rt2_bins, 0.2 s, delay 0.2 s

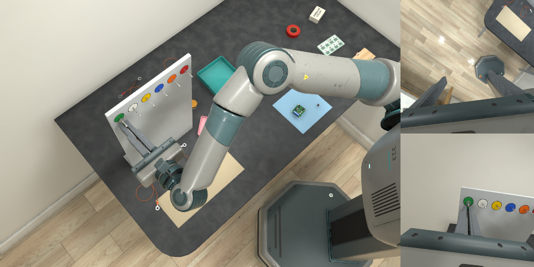R 800 -104 425, 71 -69 -15, -70 -72 0, 5. L 341 396 500, 0 0 -100, 0 -100 0, 128. Base. Camera 587 261 1294, 2 -39 -92, -100 -7 1

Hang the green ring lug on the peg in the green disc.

0 128 128 128 128 128 128 190 128 128 128 128 128 128 0 128 128 128
